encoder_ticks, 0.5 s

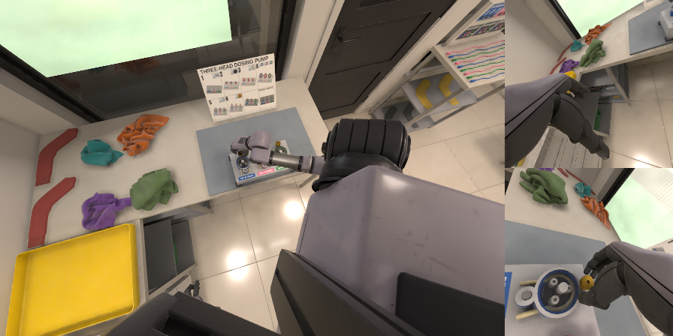R joints -23 18 109 8 -49 13, 352 -362 913, -1 -1 -100, 100 -7 -1, 33, tips 15 22 124, 23 71 125, 5 71 126, -11 40 65, -27 38 59. L joints -39 3 143 13 -69 -19, 249 240 1022, 0 0 -100, -94 34 0, 96, tips 15 12 123, 26 -105 124, 5 -106 125, -16 -106 122, -40 -102 103. Torso joints 647. Base. Camera 177 -49 1732, 10 -30 -95, -94 -33 0
1781,2250,3288,2138,1493,2197,33,15,22,124,23,71,125,5,71,126,-11,40,65,-27,38,59,1600,2077,3679,2200,1265,1835,96,15,12,123,26,-105,124,5,-106,125,-16,-106,122,-40,-102,103,647,0,0,2048

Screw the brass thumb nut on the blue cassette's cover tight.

1896,2453,3194,2812,1302,1335,32,15,22,124,22,71,125,5,69,126,-11,40,66,-27,37,59,1599,2078,3679,2199,1266,1836,96,15,12,123,26,-105,124,5,-106,125,-16,-106,122,-40,-102,103,647,0,0,2048
